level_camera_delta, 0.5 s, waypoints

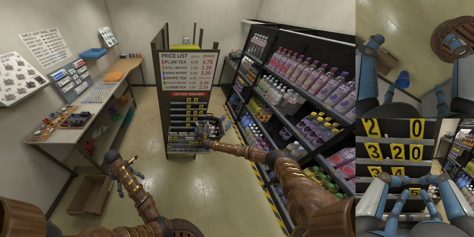R 216 800 779, 2 25 97, 73 66 -18, 42, tips 0 -31 177, 29 0 177, 3 31 177, -31 -3 177. L -356 875 324, 0 100 0, 100 0 0, 195, tips 0 110 179, 110 0 179, 0 -110 179, -110 0 179. Base. Head 0 43. Camera 974, 0 68 73, 100 0 0

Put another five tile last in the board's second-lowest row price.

R423544362489499503510t500495502i507500502m497505501r493504502 L500500500500500500500 B500500500 E500500
